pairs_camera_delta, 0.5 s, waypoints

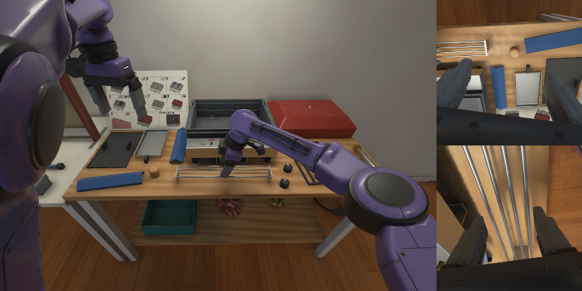R 22 79 672, -26 69 68, 1 71 -71, 61. L -241 -89 461, 0 76 65, -98 -14 17, 94. Base. Camera 1344, 0 -76 -65

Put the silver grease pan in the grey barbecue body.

R: position x=+1 y=+20 z=+17 rotation rx=+0.0 ry=+0.4 rz=+0.3 | L: position x=+0 y=+0 z=+0
